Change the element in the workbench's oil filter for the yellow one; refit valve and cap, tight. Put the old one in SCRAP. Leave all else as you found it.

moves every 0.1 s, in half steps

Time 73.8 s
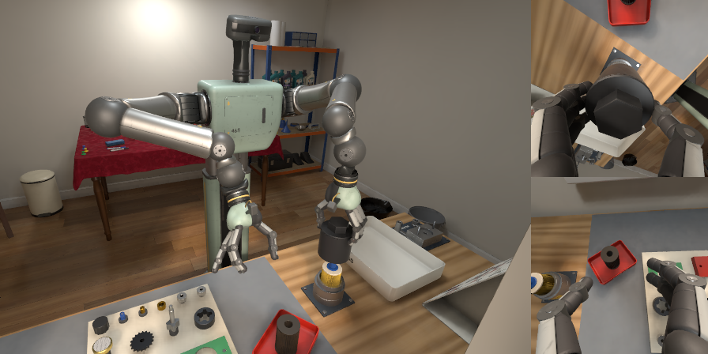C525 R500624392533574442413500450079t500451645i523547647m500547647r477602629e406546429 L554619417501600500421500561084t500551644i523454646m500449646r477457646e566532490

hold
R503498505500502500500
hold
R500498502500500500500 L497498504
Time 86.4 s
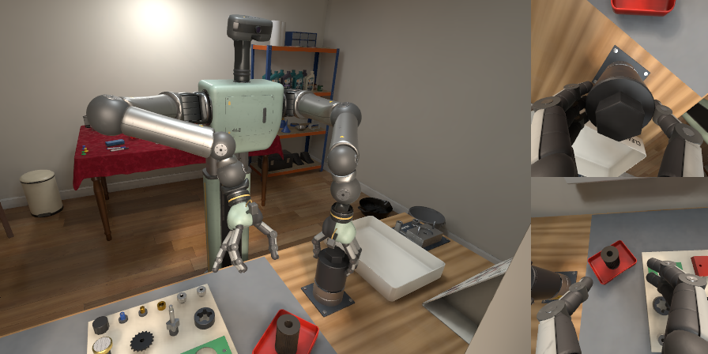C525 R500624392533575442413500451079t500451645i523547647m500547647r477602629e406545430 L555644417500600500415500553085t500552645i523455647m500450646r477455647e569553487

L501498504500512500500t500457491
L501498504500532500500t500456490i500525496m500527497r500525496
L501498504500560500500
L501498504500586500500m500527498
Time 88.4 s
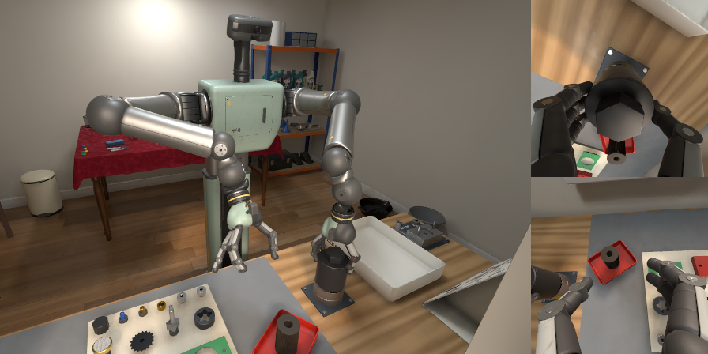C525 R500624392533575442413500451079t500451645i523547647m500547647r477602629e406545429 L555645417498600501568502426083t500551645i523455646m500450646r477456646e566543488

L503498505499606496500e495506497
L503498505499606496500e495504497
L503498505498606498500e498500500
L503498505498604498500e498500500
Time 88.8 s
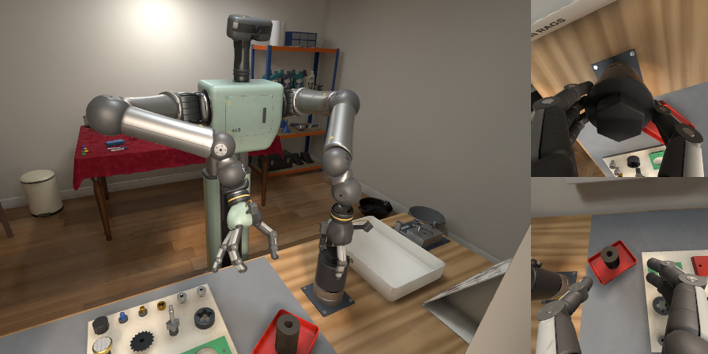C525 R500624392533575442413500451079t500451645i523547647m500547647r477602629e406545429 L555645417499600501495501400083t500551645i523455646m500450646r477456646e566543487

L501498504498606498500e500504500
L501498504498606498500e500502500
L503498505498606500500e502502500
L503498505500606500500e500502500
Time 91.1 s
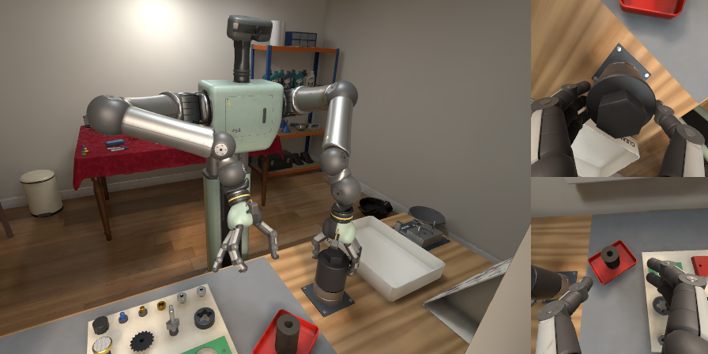C525 R501624393533575442413500451079t500451645i523547647m500547647r477602629e406545429 L556645417500600500408500539094t500557645i523449647m500445646r477451647e563537488

L498500502498406502500t500505500i500492500m500495500
L499498504498396500500t500502500m500498500
L501498504498396500500t500499500m500501500r500498500
L499498504498396502500
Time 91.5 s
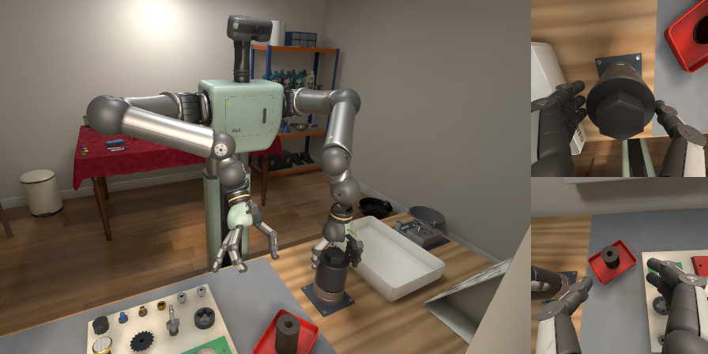C525 R500624392533575442413500451079t500451645i523547647m500547647r477602629e406545430 L555645417500600500407500463100t500559645i523443646m500442646r477443647e566542488

L500498502498394502500
L502500502500394500500
L499500504500394500500
L499498504498396500500
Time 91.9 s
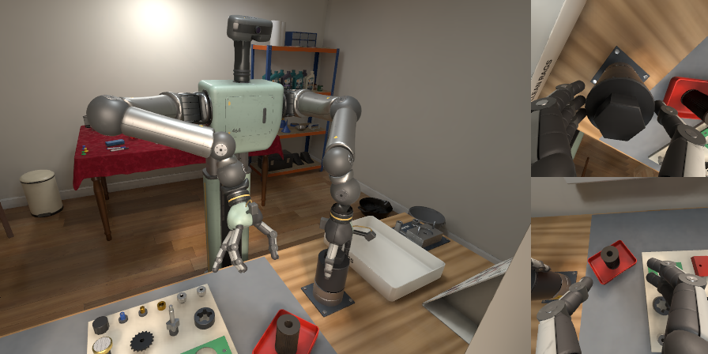C525 R500624392533575442413500451079t500451645i523547647m500547647r477602629e406545430 L555645417500600500461500408098t500558645i523443646m500442646r477443647e568548487

L501498504498396502500e500520498
L501498504498396502500e495506497
L501498504498394500500
L499498504498394500500e491506496
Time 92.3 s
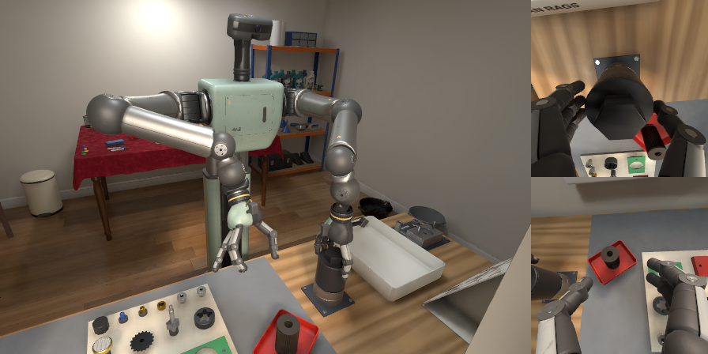C525 R500624392533575442413500451079t500451645i523547647m500547647r477602629e406545429 L555645417500600500538500408098t500558645i523443646m500442646r477443647e569550487

L499500504500394502500e491500496
L501498504498394502500e492498498
L501496504498394500500e495502497
L501498504498394502500e495504497
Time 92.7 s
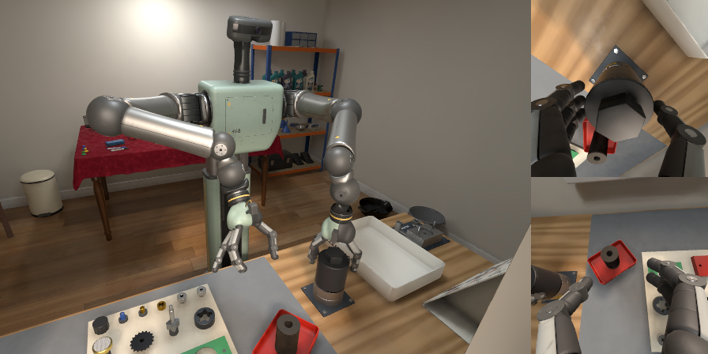C525 R500624392533574442413500451079t500451645i523547647m500547647r477602629e406546430 L555644417500600500593500463098t500558645i523443646m500442646r477443647e568550488

L501498504498396502500e495504497
L501502506500396502500e493508496
L500498502500394502500e491508494
L501498504498394500500e489504496
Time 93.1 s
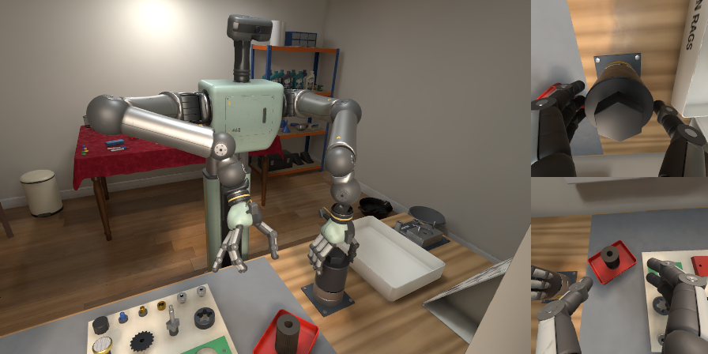C525 R500624392533575442413500451079t500451645i523547647m500547647r477602629e406545429 L555645417500600500591500540098t500558645i523443646m500442646r477443647e568550487

L501498504498394500500e495502497
L499498504498394502500e496508497
L501498504498394502500e496504497
L501498504498394502500e494500499
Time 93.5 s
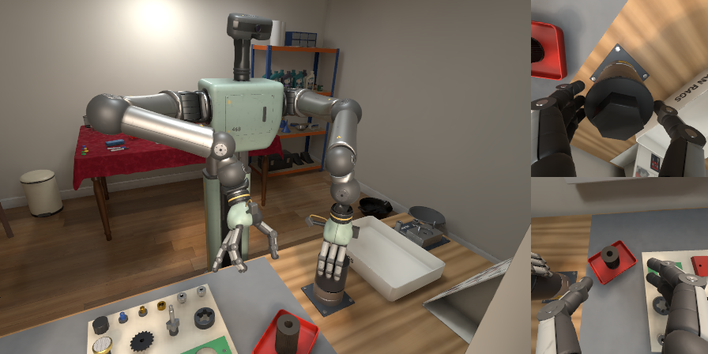C525 R500624392533575442413500451079t500451645i523547647m500547647r477602629e406545429 L556645417500600500535500594098t500558645i523443646m500442646r477443647e568550487

L499498504498396502500e494502499
L499498504500394500500e493508495
L501496504498394502500
L501500504498394502500
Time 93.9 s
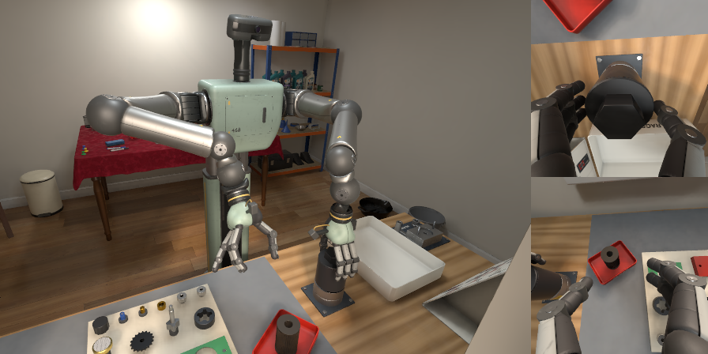C525 R500624392533575442413500451079t500451645i523547647m500547647r477602629e406545430 L555645417500600500458500591098t500558645i523443646m500442646r477443647e569551488

L501500504500398500500e491520494
L499498504500418500500
L499496504498440500500
L501496504498466500500
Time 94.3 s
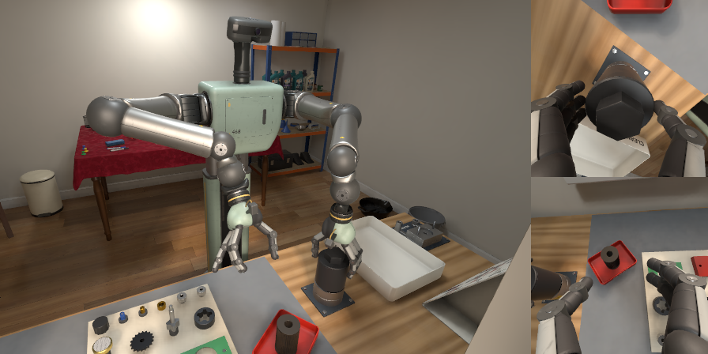C525 R500624392533575442413500451079t500451645i523547647m500547647r477602629e406546430 L556645417501600500416500554098t500558645i523443646m500442646r477443647e569554488

hold
hold
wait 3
L499498504
hold
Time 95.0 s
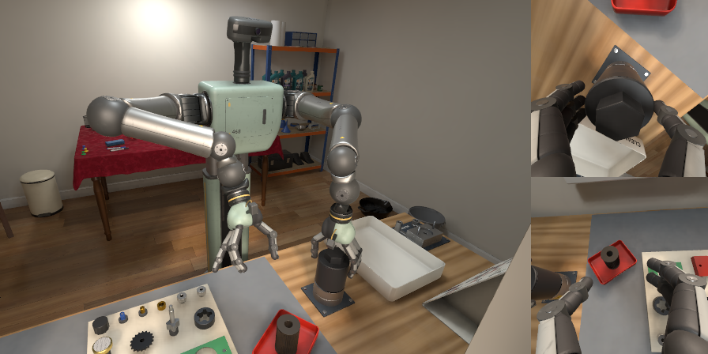C525 R500624392533575442413500451079t500451645i523547647m500547647r477602629e406546430 L555645417501600500415500553098t500558645i523443646m500442646r477443647e569555488

L499498504
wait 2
Lt500496500i500504500m500504500r500504500
Lt500495500i500505500m500505500r500505500
Li500505500m500506500r500505500
Li500505500m500506500r500505500
Lt500498500i500505500m500506500r500505500
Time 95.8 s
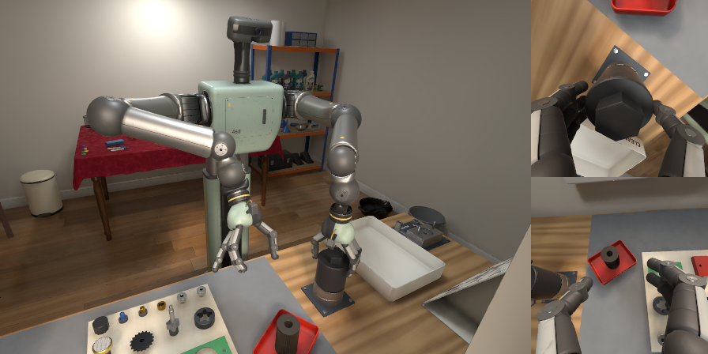C525 R500624392533575442413500451079t500451645i523547647m500547647r477602629e406546430 L555645417501600500415500553089t500554645i523449646m500448646r477449647e569555487

Lt500498500i500505500m500501500r500505500
Lt500497500i500505500r500505500
L499498504t500496500i500505500r500505500
Lt500501500i500505500r500505500
Lt500500501i500501500r500501500
Lt500484500i500508500m500509500r500508500
Lt500467497i500516499m500517500r500516499
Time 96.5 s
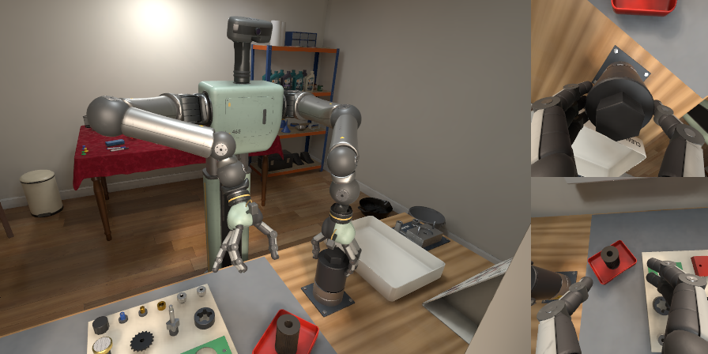C525 R500624392533575442413500451079t500451645i523547647m500547647r477602629e406546430 L555645417501600500415500553086t500553645i523454646m500449646r477454647e569555487

Lt500456491i500523498m500524499r500523498
Li500523497r500523497
L501498504500512500500t500457490i500525497m500526498r500525497
L501498504500534500500
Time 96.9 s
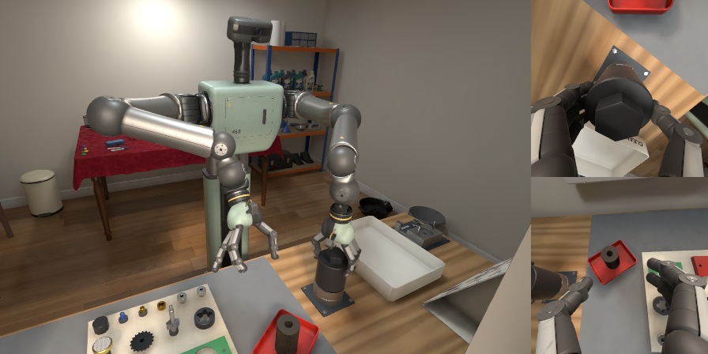C525 R500624392533575442413500451079t500451645i523547647m500547647r477602629e406546430 L555645417501600500419500559083t500550645i523455647m500450646r477455647e569554487

L501498504500560500500
L501498504502588500500
L501498504502604500500
L501498504502608500500e488478498
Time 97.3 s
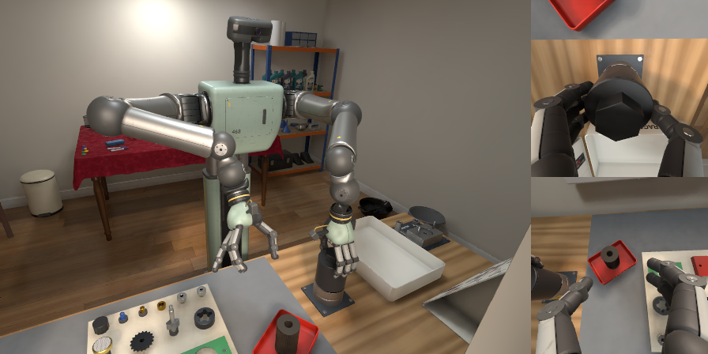C525 R500624392533575442413500451079t500451645i523547647m500547647r477602629e406546430 L555645417500600500473500596083t500550645i523455646m500450646r477455647e569552488

L501498504502610498500
L501498504502610498500
L502498502502608498500
L502498502504608499500e477478493
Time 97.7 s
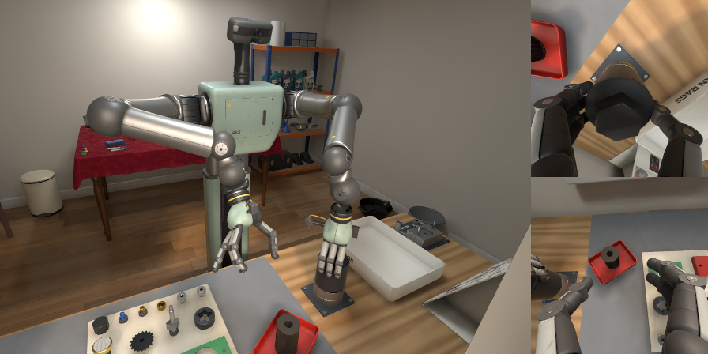C525 R501624393533575442413500451079t500451645i523547647m500547647r477602629e405546430 L555645417500600499552501585083t500550645i523456646m500450646r477455647e568546488

L502498502504610499500
L502500502503608496500e483498493
L501498504503608496500e487506493
L501498504503610496500e484510491
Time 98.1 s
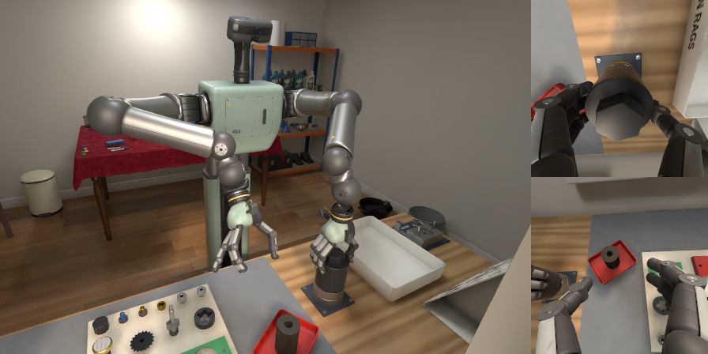C525 R500624392533575442413500451079t500451645i523547647m500547647r477602629e406546430 L555645417498600499598502520083t500550645i523455646m500450646r477455647e567543488

L499498504503610495500e485508493
L499498504501610494500e485504493
L499498504501608494500e485504493
L499498504501610494500e485506493
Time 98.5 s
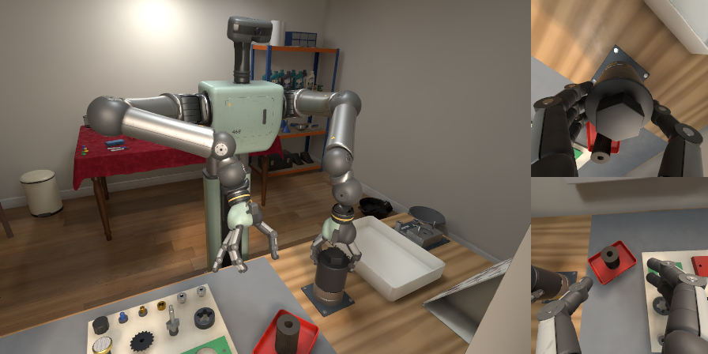C525 R501624392533575442413500451079t500451645i523547647m500547647r477602629e406546430 L555645417498600501581502442083t500550645i523456646m500450646r477455647e567544488

L499498504499610496500e489506494
L499498504499608496500e493502496
L499498504497608495500e493500496
L499498504497610495500e496498499
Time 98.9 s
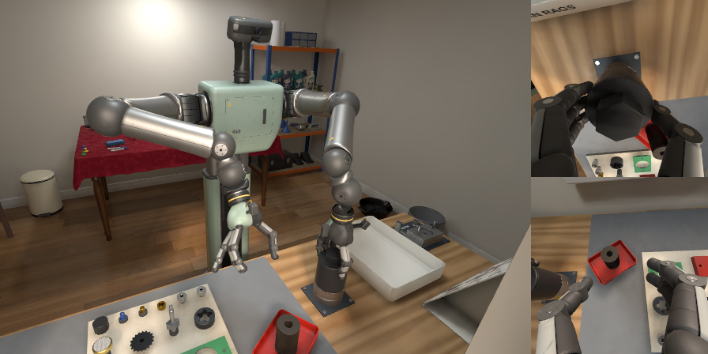C525 R500624392533575442413500451079t500451645i523547647m500547647r477602629e405546430 L555645417499600501513501401083t500550645i523456647m500450646r477455647e565544487

L499498504498610498500e498502500
L499498506498608498500e500502500
L499498506498610500500e504504501
L501498506498610500500e504504501
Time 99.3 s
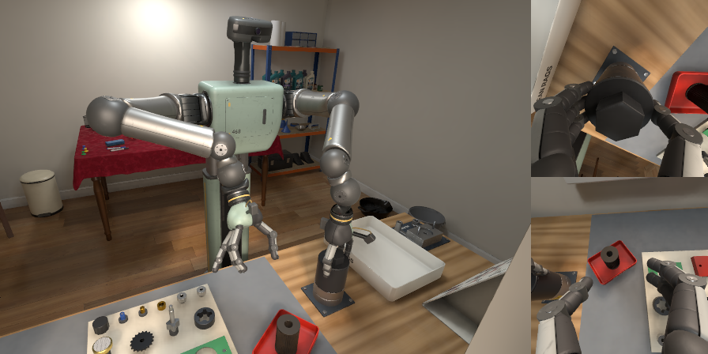C525 R500624392533575442413500451079t500451645i523547647m500547647r477602629e406546430 L555645417500600501436501423083t500550645i523456647m500450646r477455647e565544487

L501498506498610500500e504504501
L501498506498610500500e504504501
L501498506500608500500e500502500
L501498506500608500500
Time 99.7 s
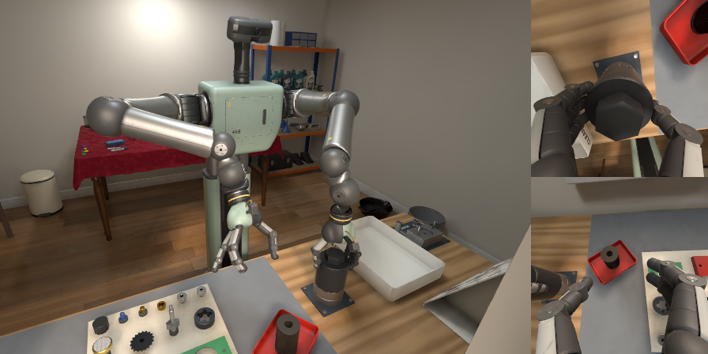C525 R500624392533575442413500451079t500451645i523547647m500547647r477602629e406546430 L555645417501600500400501494083t500550645i523456647m500450646r477455647e565543487

L501498506500598500500
L501498504500576500500
L503498505500554500500
L503498505500540500500
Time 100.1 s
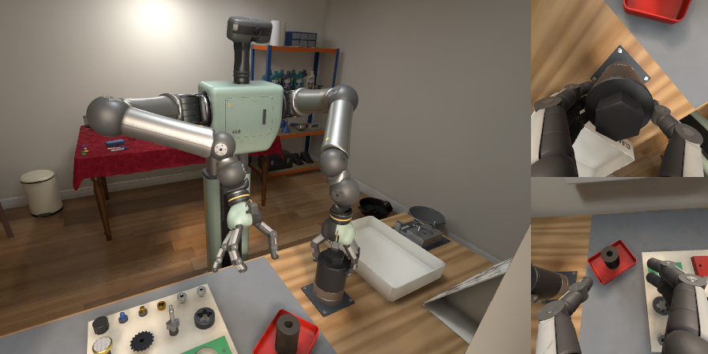C525 R500624392533575442413500451079t500451645i523547647m500547647r477602629e406546430 L555646417501600500410501543083t500551645i523455647m500450646r477456647e564540488

L503498505500528500500
L501498504500526502500
L501498504500526502500t500456490r500521497
hold
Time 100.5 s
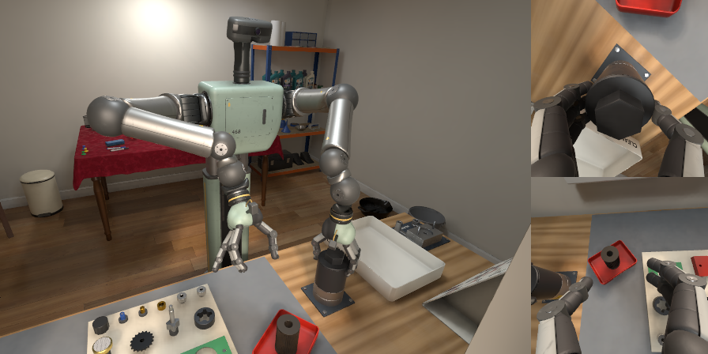C525 R500624393533575442413500451079t500451645i523547647m500547647r477602629e406546430 L555646417500600500413500549083t500551645i523454647m500450646r477458647e564539488

L500498502500518500500
hold
hold
L500498502500506502500t500477498i500513499m500512500r500510499
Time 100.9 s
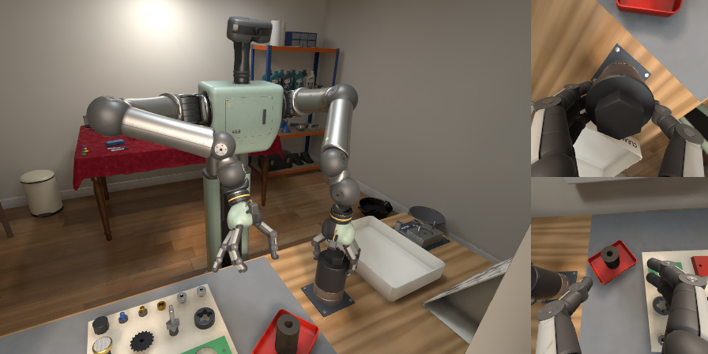C525 R500624392533575442413500451079t500451645i523547647m500547647r477602629e406546430 L555646417501600500412500548083t500551645i523454647m500450646r477457647e563539488

L500498502500494502500t500499500i500500501m500500501r500500501
L500498502500496500500t500501500i500499500m500499500r500499500
Li500499500
Lt500501500i500499500m500499500
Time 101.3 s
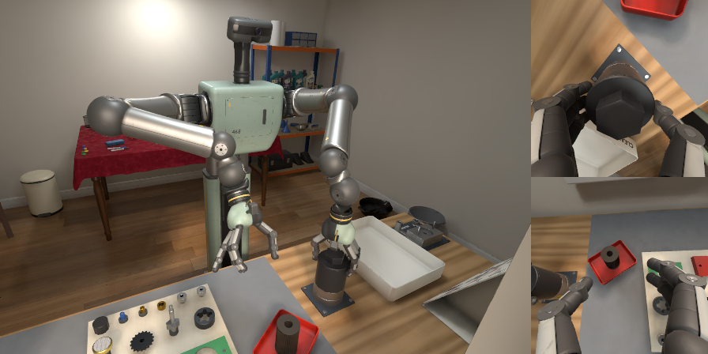C525 R500624392533575442413500451079t500451645i523547647m500547647r477602629e406546430 L555645417501600500410500544088t500554644i523453647m500448646r477455647e563539487

L500496502i500499500m500499500r500499500
L499476504500496502500t500504500i500494500m500495500r500495500
L501452504498492502500t500507500i500492500m500493500r500487500
L508428512494486499500t500508500i500489500m500491500r500484499
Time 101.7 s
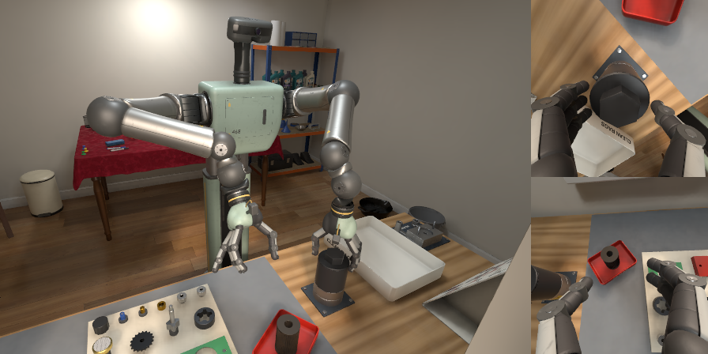C525 R500624392533575442413500451079t500451645i523547647m500547647r477602629e406546430 L555639417500600499409501541097t500558645i523447647m500443647r477448647e564536489

L520418522491482496500t500505500m500494500r500490499
L538434536481484494500m500498500
L554454548471488492500m500501500
L559466553469490492500
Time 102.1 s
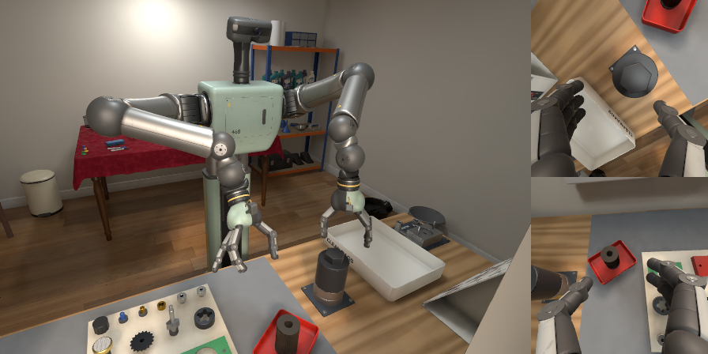C525 R500624392533575442413500451079t500451645i523547647m500547647r477602629e406546430 L565625424506598483405511529103t500560645i523441647m500440647r477441646e578523501

L559468551467488491500
L555468550467488491500e577486585
L553468549467490491500e577504585
L553470549469490492500e573516584
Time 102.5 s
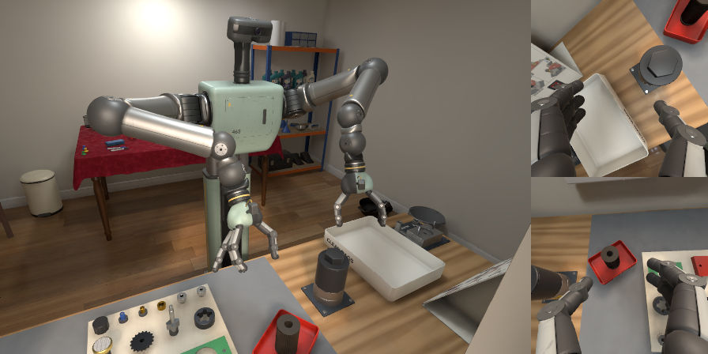C525 R500624392533575442413500451079t500451645i523547647m500547647r477602629e405546430 L577618434515590460404524517103t500561645i523441647m500440647r477441646e596520521

L550472545473490493500e558516577
L538478534479494494500e537510558
L526486524485496495500
L512492513
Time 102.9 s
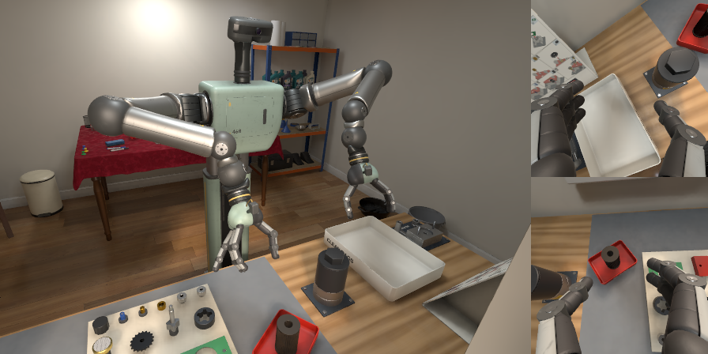C525 R501624393533575442413500451079t500451645i523547647m500547647r477602629e406546430 L585614440521583448405529508103t500561645i523441647m500440647r477441646e606522535

hold
hold
hold
hold
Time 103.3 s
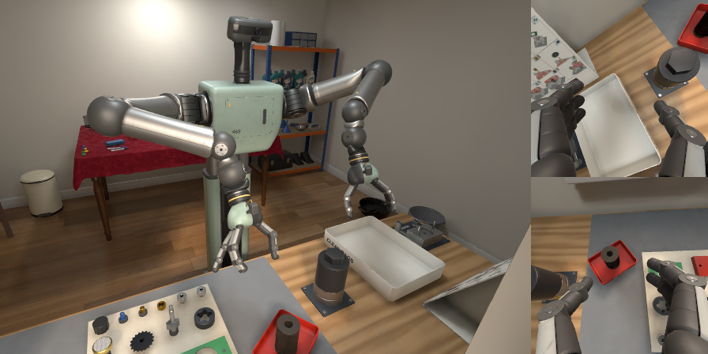C525 R501624392533575442413500451079t500451645i523547647m500547647r477602629e406546430 L585614440521583448405530508103t500561645i523441647m500440647r477441646e606522536

hold
hold
hold
hold
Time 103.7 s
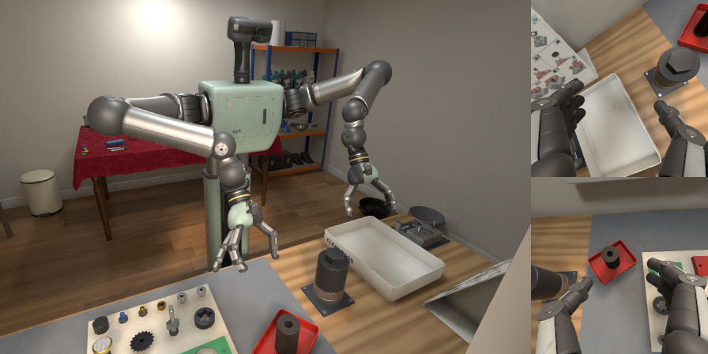C525 R501624393533575442413500451079t500451645i523547647m500547647r477602629e406546430 L585614440521583448405530508103t500561645i523441647m500440647r477441646e606522535

hold
hold
hold
hold
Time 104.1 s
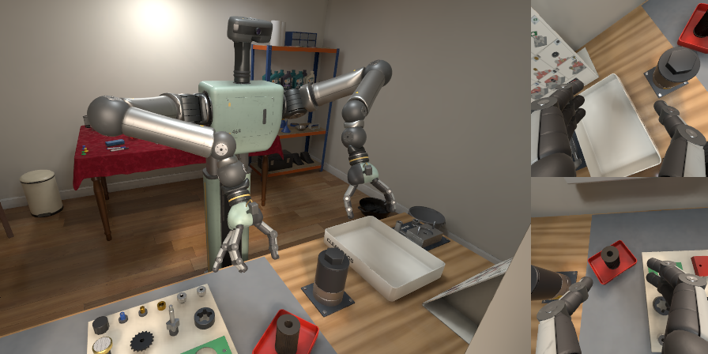C525 R501624393533575442413500451079t500451645i523547647m500547647r477602629e406546430 L585614440521583448405530508103t500561645i523441647m500440647r477441646e606522535

done
